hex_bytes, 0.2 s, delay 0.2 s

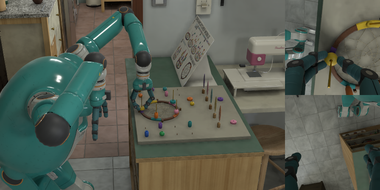R -156 771 1231, 0 100 0, 9 0 100, 126, tips 0 -75 146, 12 74 147, -12 74 147. L -6 946 1667, -2 100 -2, 98 3 20, 18, tips 0 17 145, 12 -18 146, -12 -19 146. Base. Camera 1826, 0 47 88, 100 1 0

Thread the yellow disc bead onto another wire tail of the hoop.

80080080080080080000080080080080080080080080080072B7AE72D7E580C803C7F80082D8028007D78008007D8802800800800
